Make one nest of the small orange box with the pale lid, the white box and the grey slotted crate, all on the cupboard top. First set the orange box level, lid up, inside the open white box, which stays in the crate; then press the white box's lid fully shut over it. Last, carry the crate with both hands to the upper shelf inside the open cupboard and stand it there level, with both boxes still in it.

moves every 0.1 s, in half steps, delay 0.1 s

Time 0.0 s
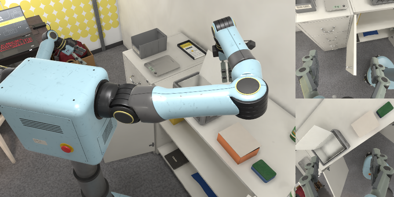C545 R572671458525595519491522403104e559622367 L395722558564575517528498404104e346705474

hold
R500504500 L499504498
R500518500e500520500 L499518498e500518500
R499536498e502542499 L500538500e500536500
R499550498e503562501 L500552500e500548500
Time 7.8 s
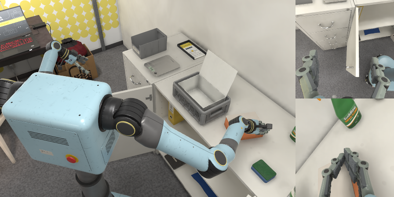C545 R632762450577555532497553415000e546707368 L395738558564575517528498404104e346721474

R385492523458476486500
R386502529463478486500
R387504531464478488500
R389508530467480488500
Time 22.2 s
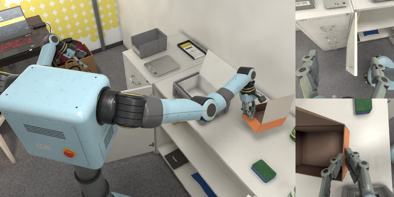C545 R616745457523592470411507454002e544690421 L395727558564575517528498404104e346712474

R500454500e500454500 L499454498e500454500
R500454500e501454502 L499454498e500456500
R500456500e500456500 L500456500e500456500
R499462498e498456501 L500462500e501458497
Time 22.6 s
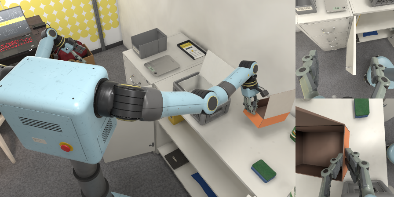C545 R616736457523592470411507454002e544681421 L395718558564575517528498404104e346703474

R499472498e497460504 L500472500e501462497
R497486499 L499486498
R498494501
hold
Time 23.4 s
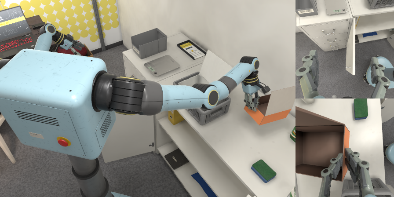C545 R615731457523592470411507454002e543674421 L395713558564575517528498404104e346696474

R448500480501470497500
R430498476501460497500
R416500475500450500500
R411500477500446500500
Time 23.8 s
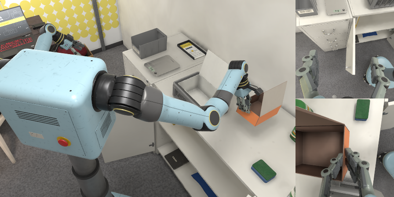C545 R604731454532592477425510435002e543685403 L395713558564575517528498404104e346696474

R412502484501442502500
R417502493501442502500
R422500503503440501500
R427500512503438501500
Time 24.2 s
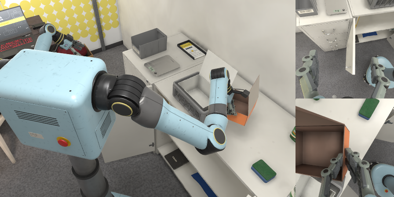C545 R586731451540591492457510410002e544687381 L395713558564575517528498404104e346696474

R435502526501438502500
R442502540501438502500
R452500558501438502500
R461500571501438502500
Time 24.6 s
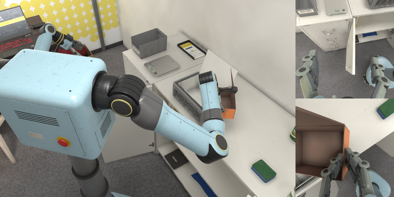C545 R573732457539592510500511401002e544686372 L395713558564575517528498404104e346696474

R471502586500442500500
R482502598502446499500
R491500607502450499500
R500500611502456499500
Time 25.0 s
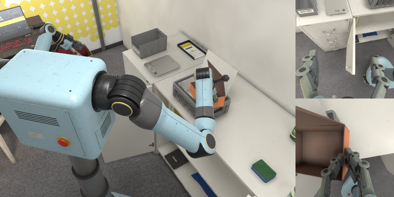C545 R568732475531592524539511409002e537695382 L395713558564575517528498404104e346696474

R505500606502470499500
R506500599502482499500
R503498578502492499500
R502498554
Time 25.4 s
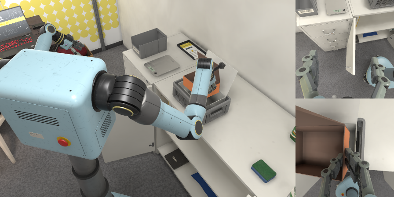C545 R569732496525592530557511418002e529699404 L395713558564575517528498404104e346696474

R500498525
hold
R501498497
hold
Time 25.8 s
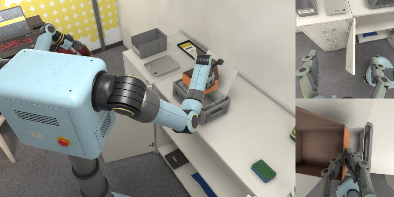C545 R568732501526592530557511418002e526699412 L395713558564575517528498404104e346696474

hold
hold
R500502500 L499502498
R500510500e500510500 L499510498e500510500
R500524500e502524499 L500524500e500524500
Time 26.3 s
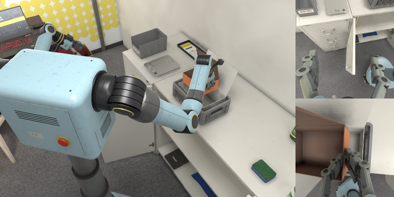C545 R569733501526592530557511418002e526699412 L395714558564575517528498404104e346696474

R499538498e501538497 L500538500e500538500
R500548500e501544497 L500548500e499544498
R500550500e499546498 L499552498e501546497
R499546498e499544498 L499548498e499546498
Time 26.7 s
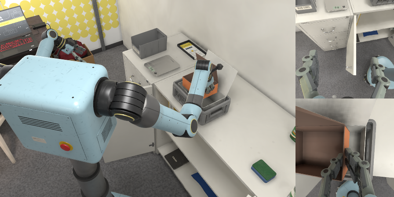C545 R569741501525592530557511418002e526705412 L395722558564575517528498404104e346702474

R499542498e501544497 L500542500e500544500
R499540498e502544499 L500540500e500544500
R500544500e502544499 L500544500e500544500
R500542500e502544499 L499542498e500544500
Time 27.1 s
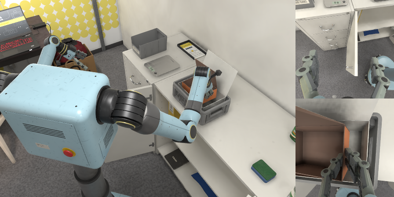C545 R569751501526592530557511418002e526715411 L395732558564575517528498404104e346712473

R500544500e502544499 L499544498e500544500
R499540498e502544499 L499540498e500544500
R499540498e502544499 L500542500e500544500
R499540498e502544499 L500540500e501544502
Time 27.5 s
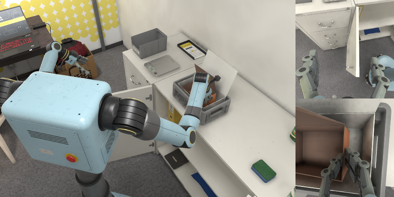C545 R569760501526592530557511418002e526724411 L395741558564575517528498404104e346721473

R500542500e502544499 L500542500e500544500
R500536500e504542500 L499536498e499544503
R500524500e506538499 L499526498e497538504
hold
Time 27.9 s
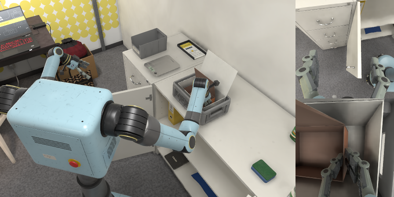C545 R569768501526592531557511418002e526733411 L395749558564575517528498404104e345730474

hold
hold
hold
hold
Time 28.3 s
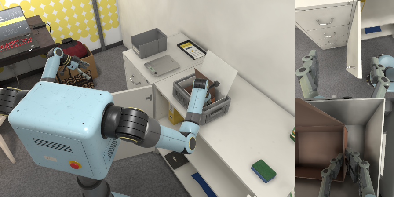C545 R569768501526592531557512418002e527735412 L395749558564575517528498404104e345732474

R500502500500500500510
R500500500500500500507
hold
hold
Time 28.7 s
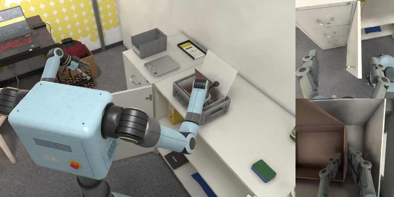C545 R569769501526592531557511418016e526735412 L395750558564575517528498404104e345732474

R499500498
hold
hold
hold
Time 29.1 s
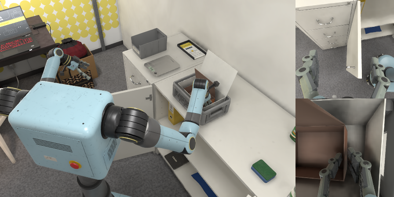C545 R569769501526592531557511418013e526735411 L395750558564575517528498404104e345732474

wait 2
R494482497
R488462495500500500487
R485436497502498499500
R486420503504494498500
R497404520506488494500
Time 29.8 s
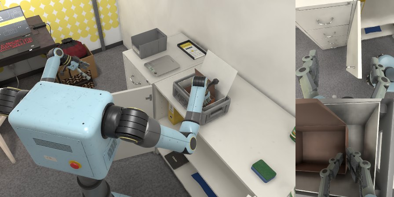C545 R567762501526591531557512419003e528735411 L395750558564575517528498404104e345732474

R509396534508484494500
R515392542510480493500
R516394543511480492500
R521410543512484489500
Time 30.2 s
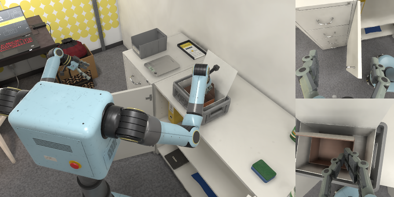C545 R567741506526588539566513426000e532728417 L395750558564575517528498404104e345732474

R528430544514488488500
R540460549520492487500
R548488551524496485500
R541520542518500488500
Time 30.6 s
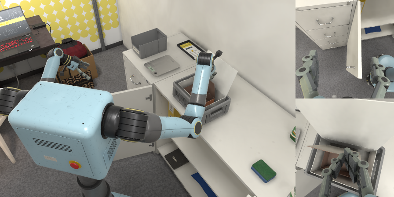C545 R573726516529582550574515434000e534722424 L394750558564575517528498404104e345732474

R524540528512500493500
R508550514507500496500
R492550502
R468538487
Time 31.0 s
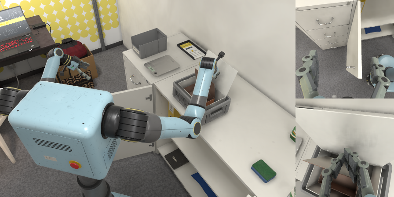C545 R579733523532575558575517436000e532724423 L395750558564575517528498404104e345732474

R446528475
R432528466
R430536467
R437550472
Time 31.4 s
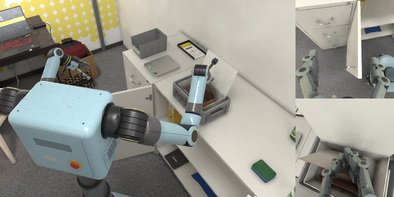C545 R570740519533574558575517436000e529731417 L395750558564575517528498404104e345732474

R448560480
R465564489
R478560496
R486546499
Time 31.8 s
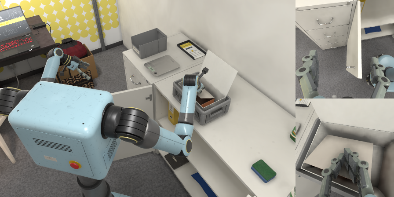C545 R559751514533574558575517436000e522739410 L395750558564575517528498404104e345732474

R492532498
R494522497
R495520496
R496512497
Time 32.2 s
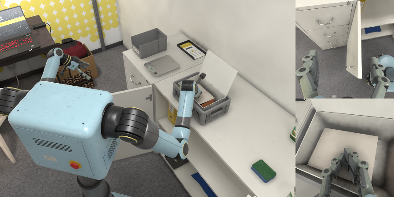C545 R557758514533574558575517436000e519742408 L395750558564575517528498404104e345732474

R499504498
hold
hold
R507482501
R515462503
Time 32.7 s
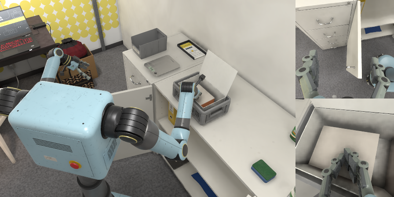C545 R557760514533574558575517436000e518742407 L395750558564575517528498404104e345732474

R525434505
R535416502500502500500
R550416487500506500500
R565428470500510500500
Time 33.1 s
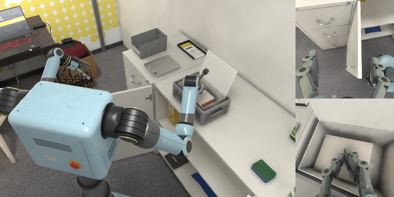C545 R561749515533574558574517435000e524738411 L395750558564575517528498404104e345732474

R579442453500514500500
R588448444500516500500
R590450440502516499500
R588450439502516499500
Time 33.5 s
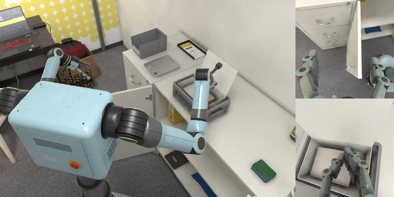C545 R577736506538575555568517429000e537728406 L395750558564575517528498404104e345732474

R587452438500518500500
R586454440500518500500
R580462459501514502500
R574474481503508505500
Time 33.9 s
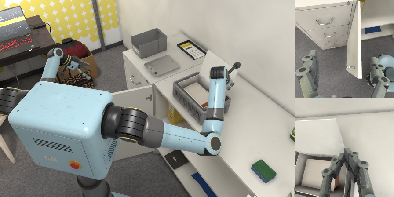C545 R595726494544574550559518421000e549715396 L395750558564575517528498404104e345732474

R574490515508500511500
R576502541513494516500
R564508556514492518500
R542508561514492518500
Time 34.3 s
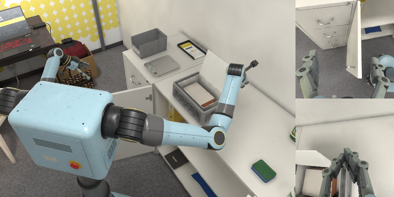C545 R611723496539575553557526422000e552710401 L394750558564575517528498404104e345732474

R507504569512492518500
R478500573511490521500
R462498561509492518500
R458496541508494514500
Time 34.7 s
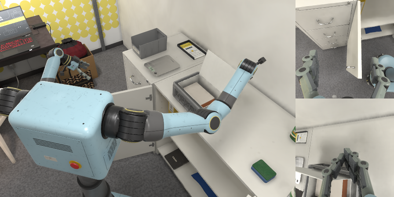C545 R615724509524575562556541428000e549704418 L395750558564575517528498404104e345733474

R452488508
R439478480
R427476462
R421480458
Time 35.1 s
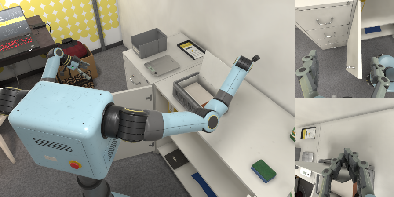C545 R605722513518574565555547431000e548707417 L395750558564575517528498404104e345732474

R414494458501498502500
R409508458
R409522458
R410532460
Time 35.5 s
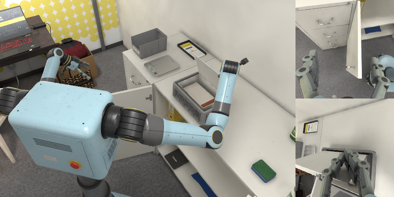C545 R588721504518574565555547431000e551712399 L395750558564575517528498404104e345732474

R414546467
R421558472
R431564478
R441564484
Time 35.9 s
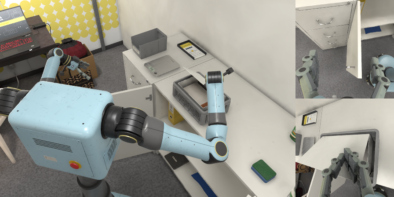C545 R570730496518574565555547431000e551713385 L394750558564575517528498404104e345732474

R452562492
R461560496
R471552497
R478540496
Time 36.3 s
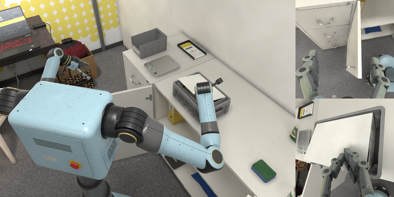C545 R560742494517574565555547431000e546721380 L395750558564575517528498404104e345732474

R487522498
hold
hold
hold
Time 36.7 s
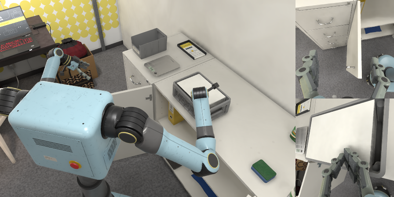C545 R557748494517574565555547431000e543725379 L395750558564575517528498404104e345732474

R500500500
R500502500
R500506500
R499506498
R499506498
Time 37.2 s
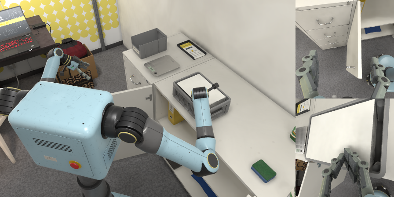C545 R558749494517574565555547431000e543725379 L395750558564575517528498404104e345732474

R499506498
R500508500
R500500500
hold
